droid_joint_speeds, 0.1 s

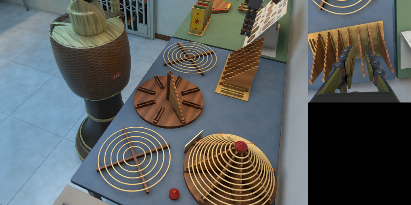R joints -49 46 13 59 -1 62 -147, 528 577 231, 0 -2 -100, -29 96 -2, 24. Torso joints 289. Base. Camera 987 -455 825, -50 46 -73, 67 74 0

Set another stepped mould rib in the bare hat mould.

[-0.17, 0.68, -0.28, -0.74, -0.04, 0.34, -0.09, 0.82, 0.000, 0.000, 0.000, 0.00]
